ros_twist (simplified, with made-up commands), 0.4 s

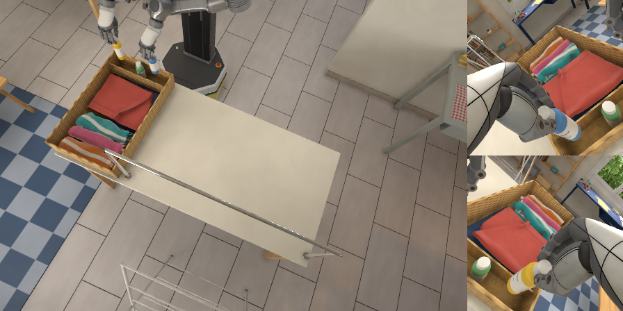R 617 -100 1079, 0 -1 -100, 99 14 0, 20, tips 16 34 134, 25 69 135, 7 71 135, -11 66 131. L 618 94 1081, 0 0 -100, -99 14 0, 19, tips 16 -33 134, 25 -66 135, 7 -71 135, -11 -64 132. Base. Camera 1366 731 2218, -35 -5 -93, -39 92 10

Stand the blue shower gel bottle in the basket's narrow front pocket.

right_twist: {linear: {x: -0.005, y: 0.000, z: -0.104}, angular: {x: 0.00, y: 0.00, z: 0.00}}
right_gripper: {position: 0.005}
right_thumb: {thumb_x: 0.000, thumb_y: 0.000, thumb_z: 0.000}
right_index: {index_x: 0.000, index_y: 0.000, index_z: 0.000}
right_middle: {middle_x: 0.000, middle_y: 0.000, middle_z: 0.000}
right_ring: {ring_x: 0.000, ring_y: 0.000, ring_z: 0.000}
left_twist: {linear: {x: -0.002, y: -0.001, z: -0.104}, angular: {x: 0.00, y: 0.00, z: 0.00}}
left_gripper: {position: 0.005}
left_thumb: {thumb_x: 0.000, thumb_y: 0.000, thumb_z: 0.000}
left_index: {index_x: 0.000, index_y: 0.000, index_z: 0.000}
left_middle: {middle_x: 0.000, middle_y: 0.000, middle_z: 0.000}
left_ring: {ring_x: 0.000, ring_y: 0.000, ring_z: 0.000}
cmd_vel: {linear: {x: 0.000, y: 0.000}, angular: {z: 0.000}}
